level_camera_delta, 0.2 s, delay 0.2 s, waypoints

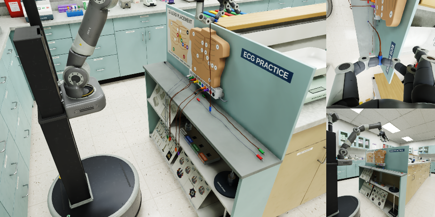R 217 269 1066, 38 92 2, 84 -36 40, 4, tips 0 -16 158, 30 94 176, 0 11 160, -30 95 176. Base. Camera 1580, -1 56 83, 100 2 0

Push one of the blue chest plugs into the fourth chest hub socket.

R506567487500504501496t500508495i500499500m500487492r500500500 B500500500
